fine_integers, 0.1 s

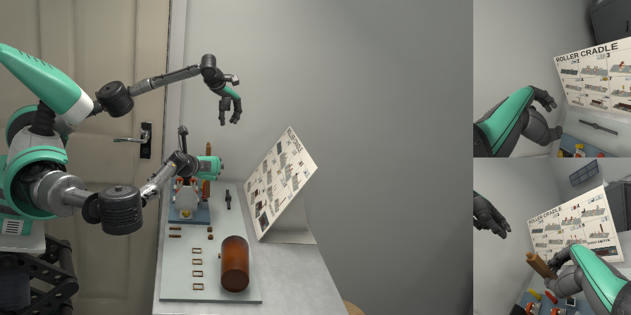R 585 -70 1048, 30 85 -42, 95 -33 2, 9, tips 14 34 124, 25 57 126, 7 59 125, -11 43 56, -22 42 51. L 685 33 1164, 0 0 -100, -90 -43 0, 37, tips 15 -21 124, 24 -73 125, 6 -73 125, -10 -40 66, -22 -39 59. Base. Camera 31 -1465 1648, 40 85 -35, 92 -39 10
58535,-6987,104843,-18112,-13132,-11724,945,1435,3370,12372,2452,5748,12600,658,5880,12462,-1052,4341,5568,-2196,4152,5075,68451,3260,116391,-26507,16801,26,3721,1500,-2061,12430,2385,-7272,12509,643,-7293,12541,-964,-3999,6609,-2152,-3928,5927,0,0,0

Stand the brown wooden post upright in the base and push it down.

58556,-7099,104592,-18233,-12947,-11595,0,1735,5286,11673,2184,4582,12144,619,5016,12051,-1075,4374,5542,-2150,4149,5075,68440,3249,116389,-26505,16801,33,3733,1565,-2098,12430,2381,-7291,12505,647,-7298,12538,-967,-4001,6623,-2134,-3928,5929,7,9,5
